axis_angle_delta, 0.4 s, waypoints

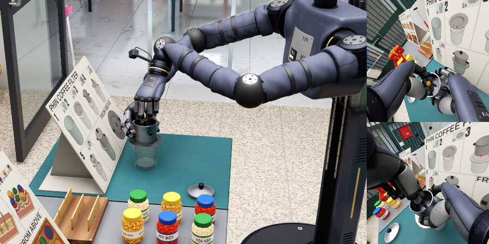R 641 34 118, -10 87 -48, 99 11 0, 60, tips 14 9 124, 24 84 125, 7 84 125, -10 43 56, -22 42 51. L 640 37 155, 0 3 -100, -70 -72 -2, 11, tips 15 -33 124, 24 -59 125, 6 -59 126, -10 -40 66, -21 -39 60. Base. Camera 1066 1636 929, -29 -86 -43, -95 31 2

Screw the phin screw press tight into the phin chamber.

right position: 0.0 0.1 0.1; gripper: 4.5; thumb: 0.3 3.7 -0.8; index: -0.1 -1.7 -0.2; middle: -0.1 -1.9 -0.5; ring: 0.0 0.0 0.0; little: 0.1 -0.1 0.1
left position: -0.1 0.1 0.1; rotation: 0.01 0.04 -1.00 22.8; gripper: 0.0; thumb: 0.1 -0.9 -0.2; index: -0.1 0.4 -0.1; middle: 0.0 0.5 -0.2; ring: 0.0 0.0 -0.3; little: 0.1 0.0 -0.2
base: 0.0 0.0 0.0
